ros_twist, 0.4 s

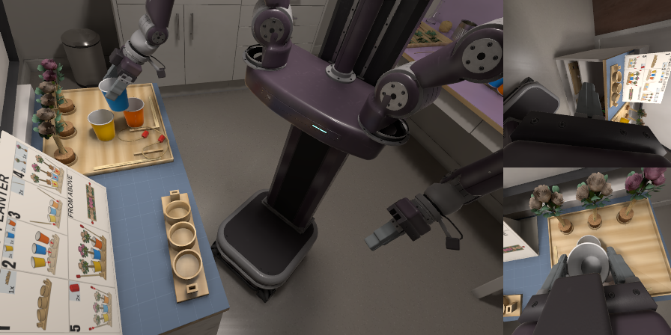R 372 -509 199, 55 -32 -77, -48 -88 2, 72. L 246 326 180, 64 -31 -70, 45 -59 67, 0. Base. Camera 729 242 762, -58 -34 -75, -64 76 15

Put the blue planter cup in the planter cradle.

right_twist: {linear: {x: 0.033, y: 0.263, z: 0.022}, angular: {x: 0.03, y: 0.01, z: 0.41}}
right_gripper: {position: 0.072}
left_twist: {linear: {x: 0.000, y: 0.001, z: 0.000}, angular: {x: 0.00, y: 0.00, z: 0.00}}
left_gripper: {position: 0.000}
cmd_vel: {linear: {x: 0.000, y: 0.000}, angular: {z: 0.000}}
